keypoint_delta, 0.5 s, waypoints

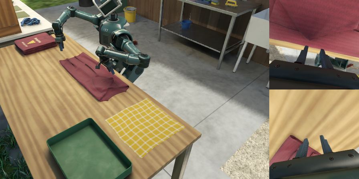R -644 844 1646, -1 100 0, -2 0 100, 37. L -175 863 1303, 27 94 22, -63 0 77, 38. Base. Camera 926, 0 62 78, 100 0 0

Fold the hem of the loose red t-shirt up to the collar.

R500500500500500500500500500 L500500500 B495476540
